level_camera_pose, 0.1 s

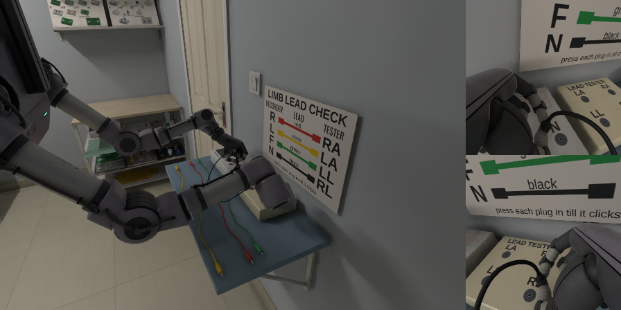R 103 501 662, -38 73 57, 88 8 48, 1, tips 14 35 108, 22 56 110, 5 46 62, -12 43 55, -28 40 50. L 5 489 882, 14 74 -66, -96 -7 -28, 0, tips 12 -35 108, 22 -55 110, 5 -45 63, -12 -43 56, -28 -40 51. Base. Camera 1435, -1 46 89, 100 3 0
R526625415462573557588508548001t500500500i500500500m500500500r500500500l500500500 L501622470514574434404493472000t500500500i500500500m500500500r500500500l500500500 B500500500

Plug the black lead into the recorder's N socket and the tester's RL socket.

R526625415462573557588508547000t506511493i499489493m500500499r500501499l500501500 L501622470514574434404493471000t509488494i499513492m500499499r500499499l500499499
